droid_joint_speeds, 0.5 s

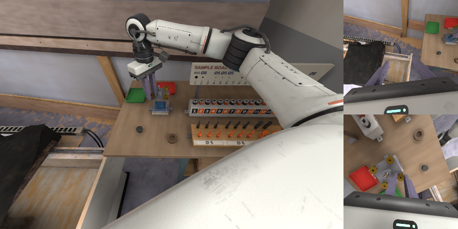R joints 93 23 -86 72 -89 96 -156, 555 -134 135, 0 0 -100, -41 91 0, 24. L joints 105 71 -65 118 -86 98 38, 450 310 325, 49 -9 -87, -17 -99 1, 85. Torso joints 345. Base. Head -26 50. Camera 139 -34 489, 57 -29 -77, -45 -90 0

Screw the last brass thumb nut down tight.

[0.06, -0.01, -0.09, -0.02, 0.07, -0.04, 0.60, 1.00, 0.01, -0.01, 0.00, -0.01, 0.00, 0.01, 0.00, 0.34, -0.004, 0.000, 0.000, 0.000, 0.00, 0.00]
